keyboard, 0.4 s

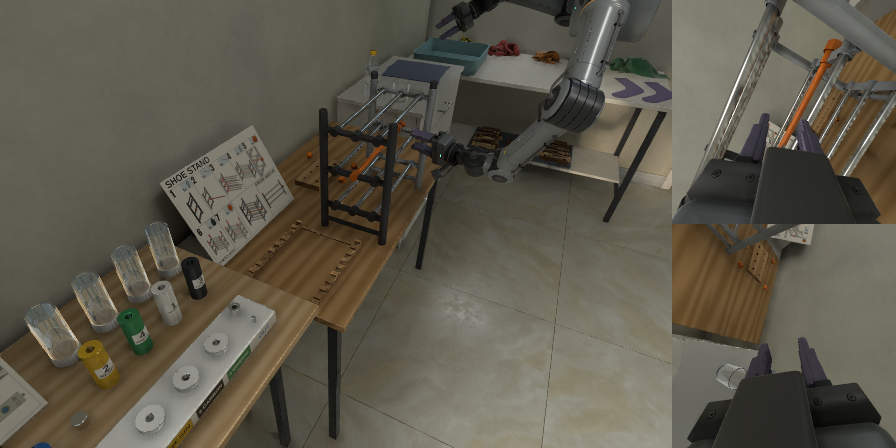R 422 393 1739, -84 50 -20, -48 -87 -15, 40. L 259 588 1180, -73 1 69, 21 96 21, 42. Base. Camera 862, 0 62 78, 100 0 0

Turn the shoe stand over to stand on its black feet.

L> a21 f42 s20 k12 q13 j9
